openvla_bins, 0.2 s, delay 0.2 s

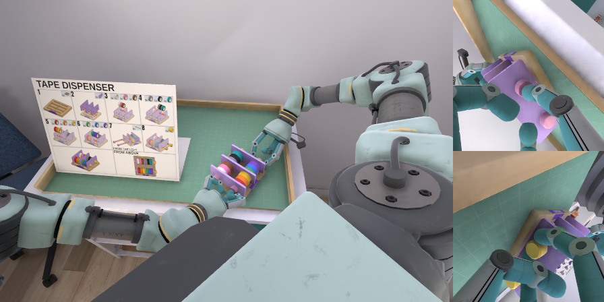R 115 33 725, -51 85 14, -43 -12 -89, 27, tips 0 28 102, 16 8 147, -17 9 148. L 11 124 637, 52 -18 83, -33 86 40, 9, tips 0 0 147, 16 -10 108, -16 -10 108. Base. Head -39 51. Camera 626, 0 -63 -78

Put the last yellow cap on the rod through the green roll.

128 128 128 128 128 128 54 128 128 128 128 128 128 128 128 128 128 128 128 128 128 128 17 128 128 128 128 128 128 128 128 128 128 128 128 128 128
